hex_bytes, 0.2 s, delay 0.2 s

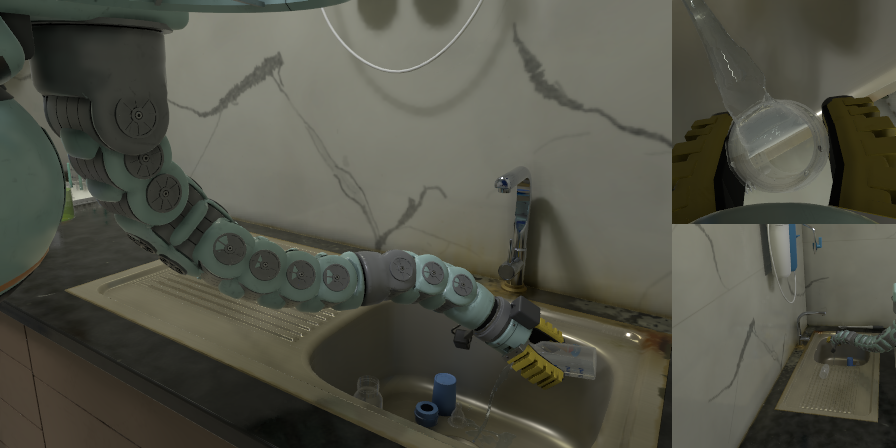R 323 397 671, 83 54 -9, 33 -37 87, 43. Camera 580, 0 28 96, 100 -1 0

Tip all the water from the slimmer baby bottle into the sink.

74584B77A77669971A8EB
